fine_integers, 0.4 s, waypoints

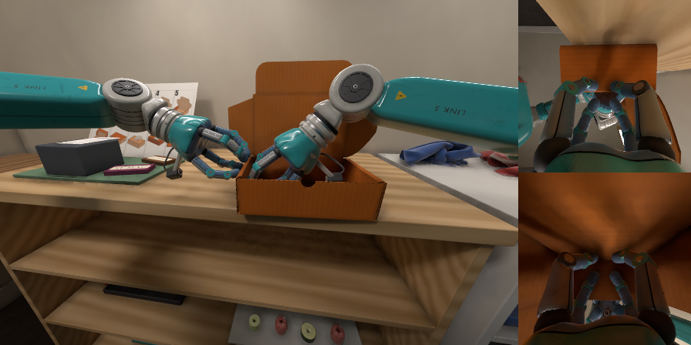R 479 32 25, 3 67 -74, -70 55 47, 29, tips 0 -22 123, 23 0 123, 0 20 122, -21 0 122. L 476 71 74, -1 -89 -45, 72 30 -62, 26, tips 0 20 123, 21 0 123, 0 -19 123, -20 0 123. Base. Camera 171 8 162, 94 8 -33, 9 -100 0
47931,3189,2510,-9914,24924,9451,2878,0,-2227,12298,2289,0,12288,0,1991,12197,-2113,0,12248,47597,7061,7352,9430,21876,-13521,2586,0,1997,12282,2119,0,12313,0,-1930,12268,-1955,0,12271,0,0,0

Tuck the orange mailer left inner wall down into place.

47956,3499,2472,-10384,24804,9612,4206,0,-2530,12400,2394,0,12336,0,2958,12515,-2778,0,12458,47620,6877,5879,8646,20922,-14533,2565,0,1996,12382,1872,0,12308,0,-1963,12281,-2023,0,12269,16,-1,1
